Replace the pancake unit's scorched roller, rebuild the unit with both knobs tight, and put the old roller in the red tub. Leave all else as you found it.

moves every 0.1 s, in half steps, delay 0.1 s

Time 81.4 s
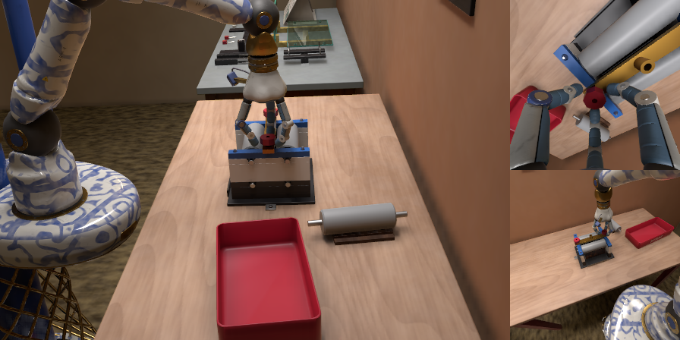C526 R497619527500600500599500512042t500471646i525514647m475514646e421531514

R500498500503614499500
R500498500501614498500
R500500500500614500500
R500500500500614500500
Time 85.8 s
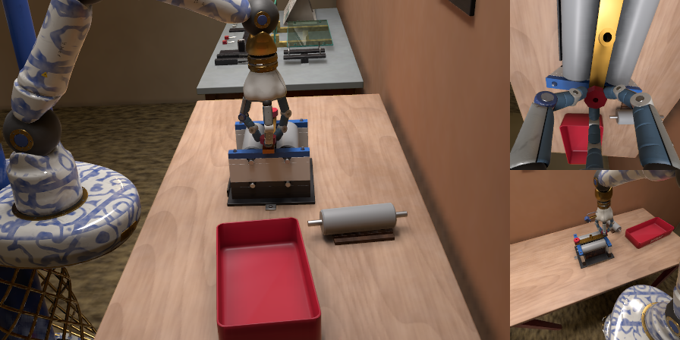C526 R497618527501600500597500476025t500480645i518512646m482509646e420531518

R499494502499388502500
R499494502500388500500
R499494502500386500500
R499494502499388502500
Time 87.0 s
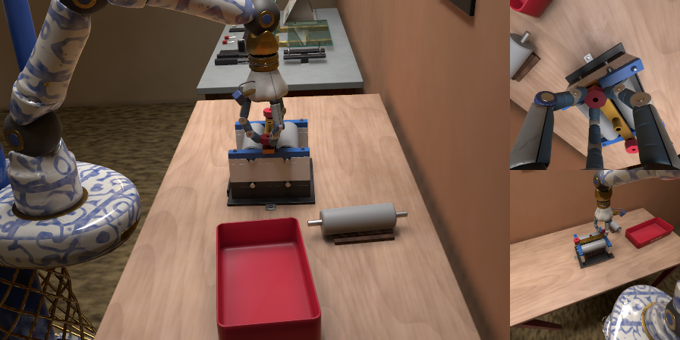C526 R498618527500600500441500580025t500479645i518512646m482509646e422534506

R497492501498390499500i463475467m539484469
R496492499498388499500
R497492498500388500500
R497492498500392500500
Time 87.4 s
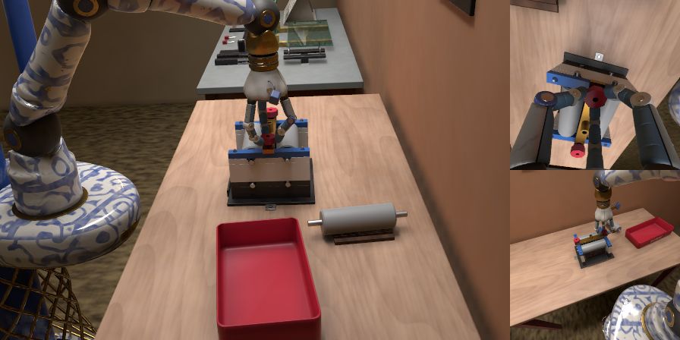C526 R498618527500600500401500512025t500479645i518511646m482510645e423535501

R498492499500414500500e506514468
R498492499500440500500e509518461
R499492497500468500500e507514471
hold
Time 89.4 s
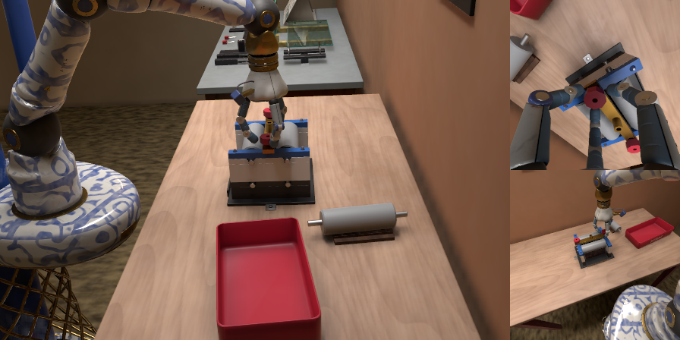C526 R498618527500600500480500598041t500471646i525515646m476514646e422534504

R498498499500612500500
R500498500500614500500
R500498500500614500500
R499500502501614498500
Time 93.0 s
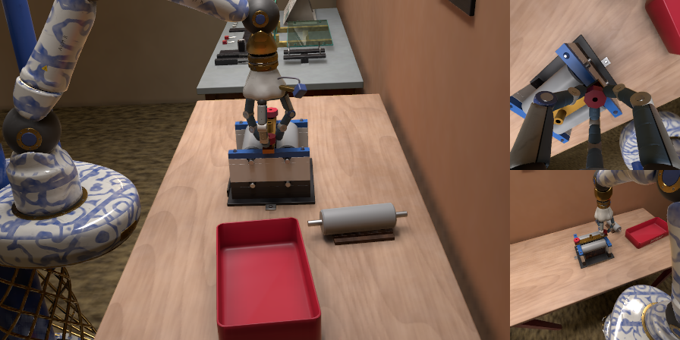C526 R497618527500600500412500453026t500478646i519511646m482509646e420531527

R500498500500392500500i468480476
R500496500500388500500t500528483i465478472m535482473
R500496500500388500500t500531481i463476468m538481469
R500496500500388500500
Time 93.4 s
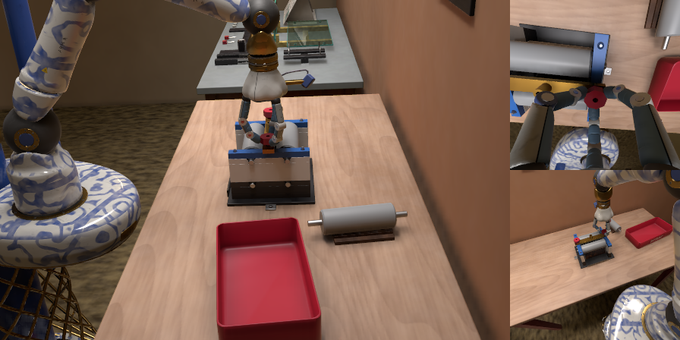C526 R497618527500600500472500404025t500479645i518512646m482509646e420531524

R500496500500388500500
R501496498500388500500
R501496498500388500500
R500496500500388500500
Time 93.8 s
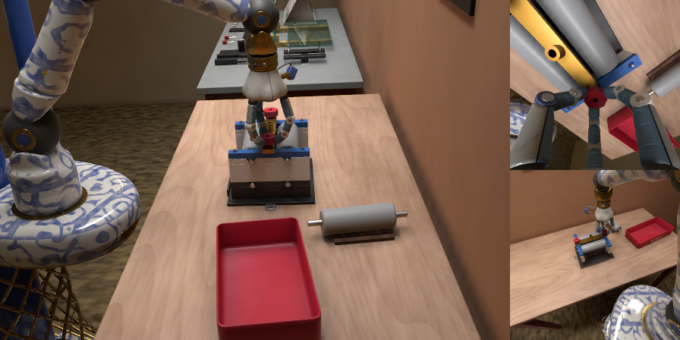C526 R497618527500600500550500414025t500480645i518512646m482509646e420531521

R502494501500388500500t500530482m539482469
R502494501500388500500
R502494501500388500500
R502494501500388500500
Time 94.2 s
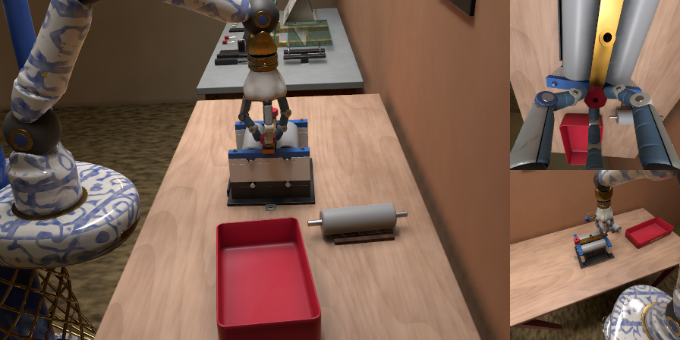C526 R497618527500600500597500477025t500480645i518512646m482509646e420531517

R502494501500388500500i463475467m539483468
R501494503500386500500
R501494503498388499500
R499494502498388499500
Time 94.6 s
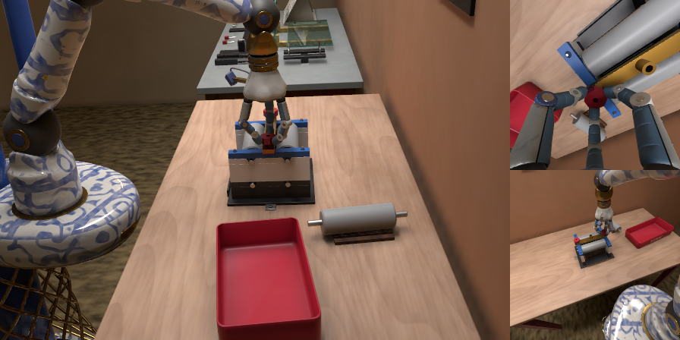C526 R498618526500600500583500555025t500479645i518512646m482509646e421531514

R499494502499388502500
R499494502499388502500
R499494502500388500500
R499494502500388500500
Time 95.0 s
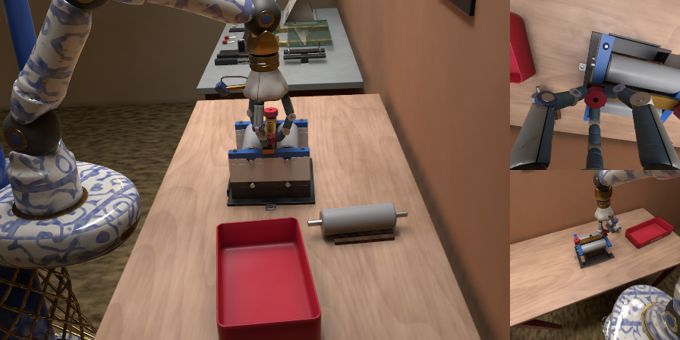C526 R498618527500600500517500599025t500480645i518512646m482509646e421532510

R499492502500388500500
R497492501498388499500
R497492501498388499500i463475467m539483469
R497492501500388500500
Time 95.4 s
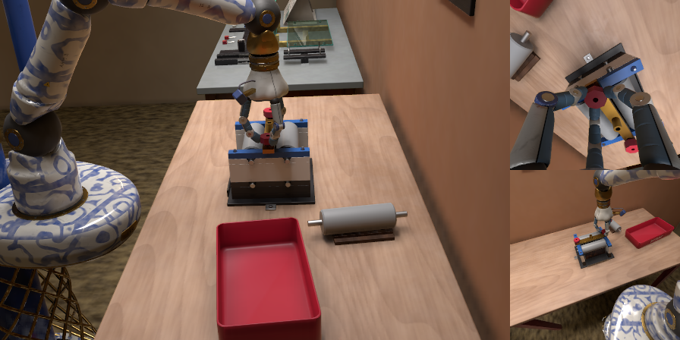C526 R498618527500600500440500580025t500479645i518511646m482510646e422533505

R498492499500388500500
R498492499500388500500
R498492499498388499500
R498494499500392500500
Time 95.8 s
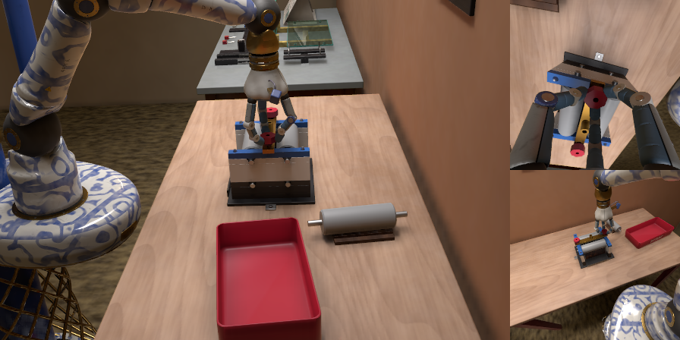C526 R498617527500600500401500512025t500480645i519511646m483510645e423535500

R498500499499412502500e508516469
R499500497500438500500e512524460
R499500497500468500500
hold
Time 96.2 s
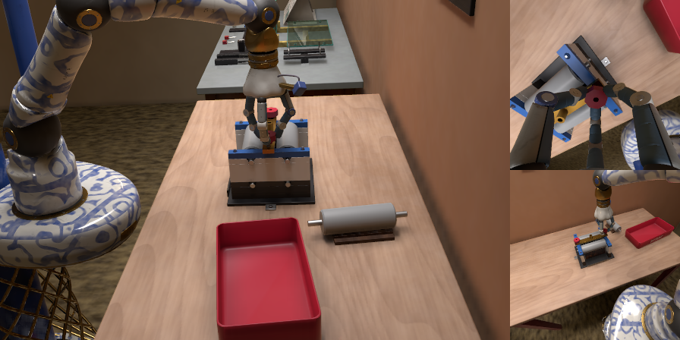C526 R497617527500600500407500465025t500479645i520510646m484510645e424539494

hold
hold
R499488497t500525486i466480474m532486477e499500494
R498476499500504500500t500519490i472483481m526490484e496498495
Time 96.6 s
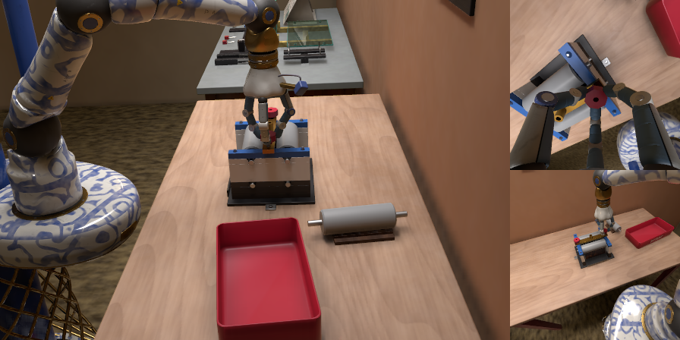C526 R497616527500600500407500464025t500479645i520510646m484511645e424539493

R488470507500522500500t500515493i476486486m522492488
R473472518500542500500t500512495i478488488m517493491
R458484527500568500500t500510496i480490490m514494493
R448500533502588501500t500509496i481491491m513495494
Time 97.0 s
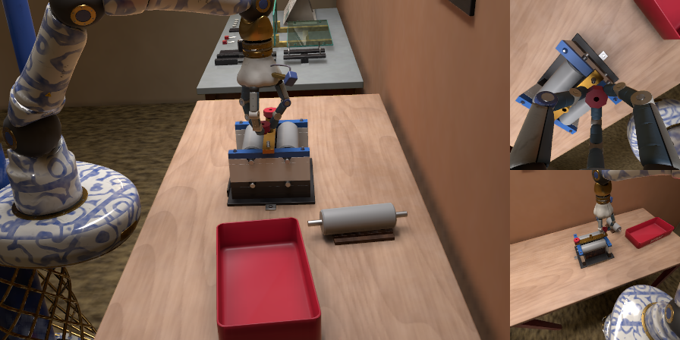C526 R493611530500600500400500492027t500479646i521510647m484512645e419534497

R443514539502598501500t500509497i483492492m511496495
R440520540502600501500t500508497m511496495
R440522540501600503500t501507497i484493493m510496496
R440524540502602504500i485493493m510496496
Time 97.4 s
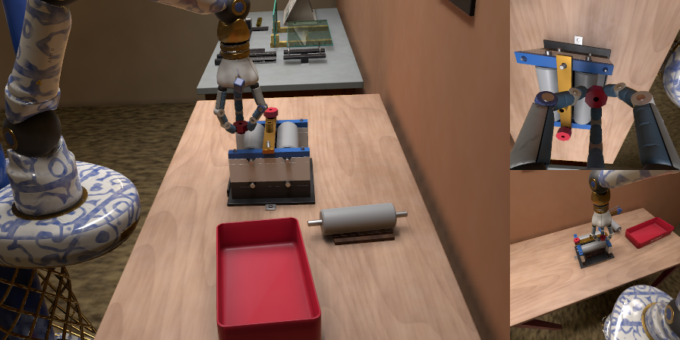C526 R480615538500600500419499559027t500478646i521511647m484512646e410527506

R440526540501600503500m509496496
R440528540501600503500t501506498
R441530538501600503500t501506498
R441534538501602503500t501506498i486493494
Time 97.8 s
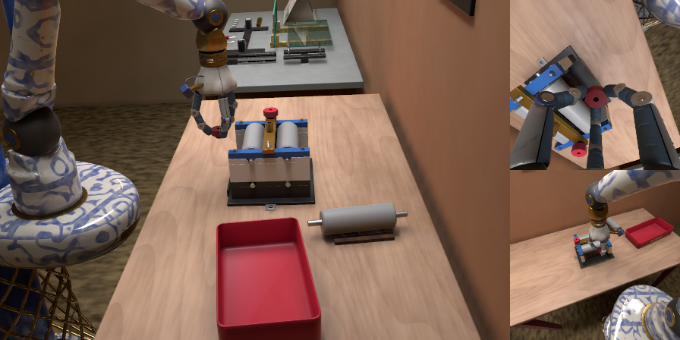C526 R468621546499600501479499598028t500478646i520511646m483511646e402523515

R440540540501602503500t501506498m509497496
R440546540501600503500t501506498
R441554538501600503500
R443564536501596503500
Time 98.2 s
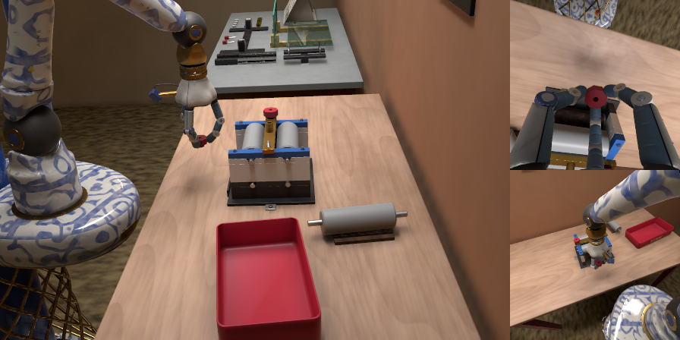C526 R455631555498600502550499586028t500478646i520511646m483511646e398522520

R453574531501582503500
R465580525501564503500
R478570515502540501500
R488554507500518500500
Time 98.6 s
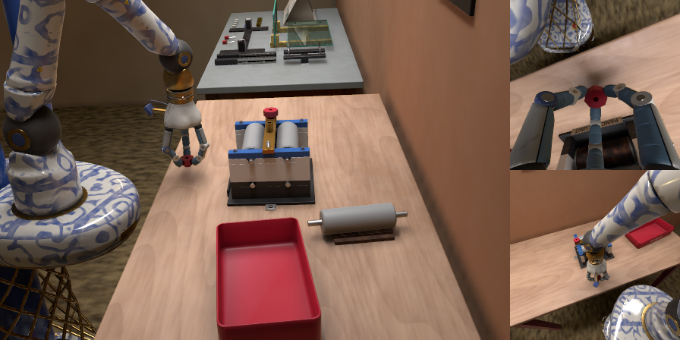C526 R447647560498600502584501554028t500478646i520511646m483511646e406524522

R496536502
R500524500
R500512500
Ri486494494m508497497
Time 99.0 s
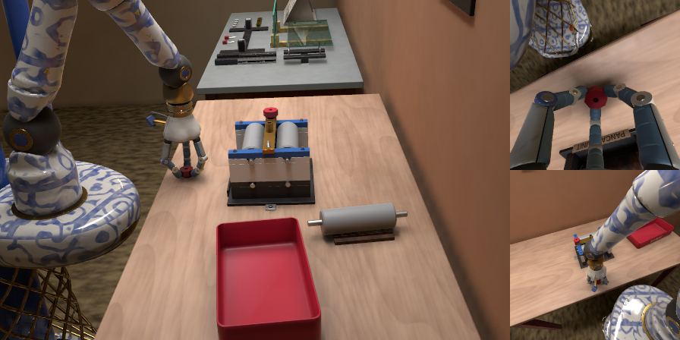C526 R447651560498600502585501552027t500478646i520511646m483511645e411526523

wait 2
Rt500503499i493497498m504498499
R501506498t500499500i500499500m501500500
Ri501500500m499501500
Rt500498500i501501500m499501500
Rt500498500i501501500m498501500
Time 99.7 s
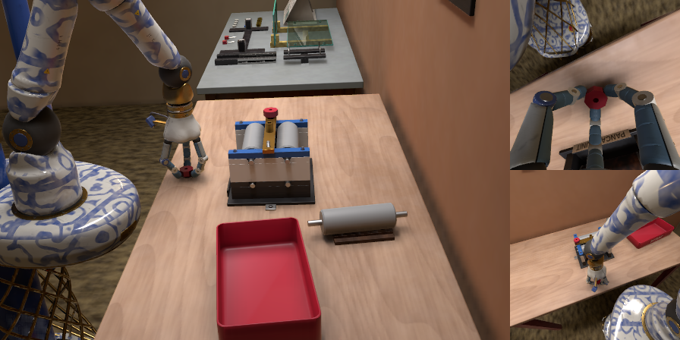C526 R447652560498600502585501552030t500477646i522512646m481511645e411526523

R500500500t500497500i502502500m497502500
R500488500t500491501i508505501m492505501
R500472500t500491500i507505500m491505501
R501448498500502500500t500493500i505503500
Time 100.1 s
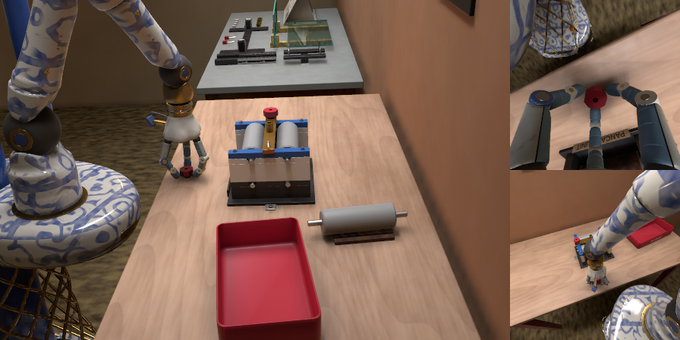C526 R447649560498600502585501552046t500469646i528516647m475515646e409525523

R504426501500508500500t500497500
R516410501500528500500
R531404504499550502500m499500500
R546412506499572502500
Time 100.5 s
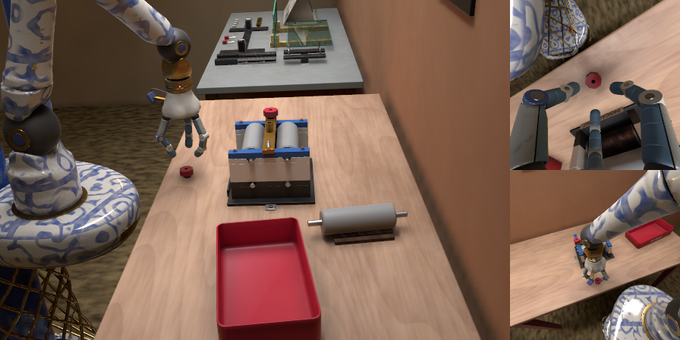C526 R450632561499600502594501535051t500466646i529517646m471517646e396521523

R555426507499588502500
R559442508499596502500
R559454508499598502500
R561464509497598501500
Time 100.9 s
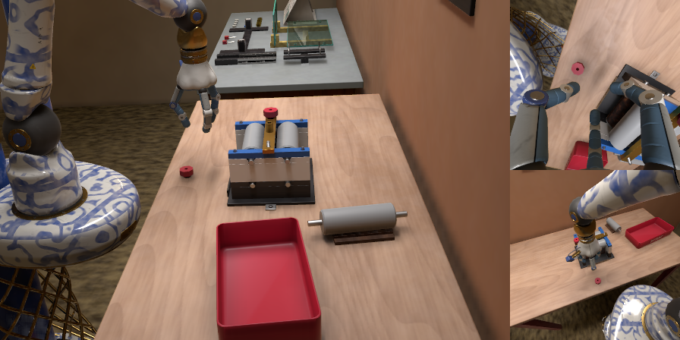C526 R462619562499600502595502470052t500466646i529517646m471517646e399522523

R559470508497596501500
R559474508497596501500
R559476508498596499500
R558478510498598499500
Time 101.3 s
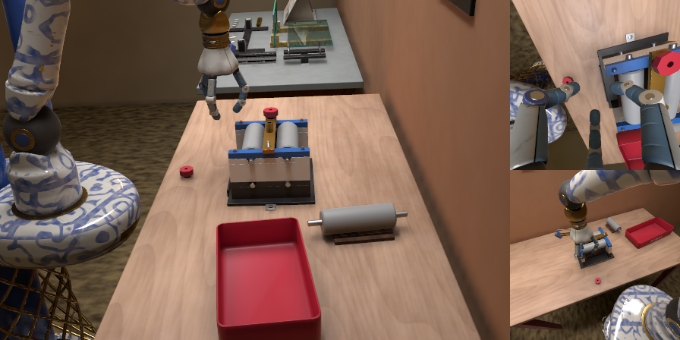C526 R475613564499600501554501416052t500466646i529517646m471517646e408525525

R557480509498598499500e542518509
R558484507499596497500
R559486508499596497500
R558490510501594498500
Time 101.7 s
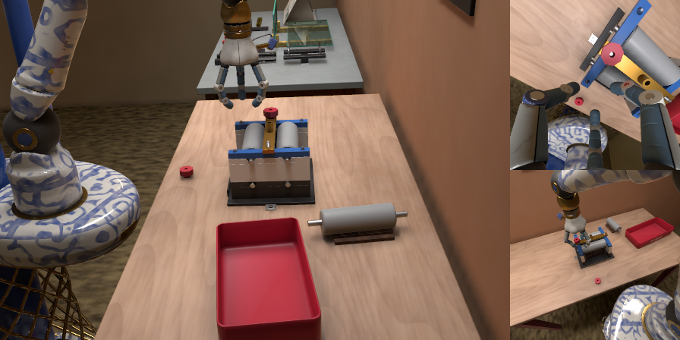C526 R487609566499600500487500401052t500466646i529517646m471517646e417529528

R557494509500594500500
R551502507498584499500
R542510506499570497500
R528516504499548497500
